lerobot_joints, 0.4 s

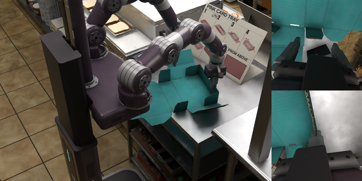R joints -13 76 -3 66 1 42 -63, 568 -67 64, -1 1 -100, 97 -26 -1, 2. L joints -5 37 37 77 -3 41 -98, 433 163 113, -20 5 -98, -94 25 21, 91. Torso joints 811. Base. Camera -469 -1185 1287, 36 68 -64, 86 -50 -4
{"right_j1.pos": -13.0, "right_j2.pos": 76.0, "right_j3.pos": -3.5, "right_j4.pos": 66.0, "right_j5.pos": 1.3, "right_j6.pos": 41.5, "right_j7.pos": -63.0, "right_grip.pos": 3, "left_j1.pos": -5.1, "left_j2.pos": 36.8, "left_j3.pos": 37.4, "left_j4.pos": 76.9, "left_j5.pos": -2.6, "left_j6.pos": 40.9, "left_j7.pos": -97.9, "left_grip.pos": 96, "t1.pos": 811.5, "forward.pos": 0.0, "left.pos": 0.0, "turn_left.pos": 0.0}

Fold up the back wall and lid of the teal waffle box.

{"right_j1.pos": -13.0, "right_j2.pos": 76.4, "right_j3.pos": -3.2, "right_j4.pos": 66.0, "right_j5.pos": 0.8, "right_j6.pos": 40.6, "right_j7.pos": -62.9, "right_grip.pos": 0, "left_j1.pos": -5.1, "left_j2.pos": 38.0, "left_j3.pos": 38.0, "left_j4.pos": 76.3, "left_j5.pos": -2.6, "left_j6.pos": 39.1, "left_j7.pos": -97.6, "left_grip.pos": 96, "t1.pos": 810.9, "forward.pos": 0.0, "left.pos": 0.0, "turn_left.pos": 0.0}
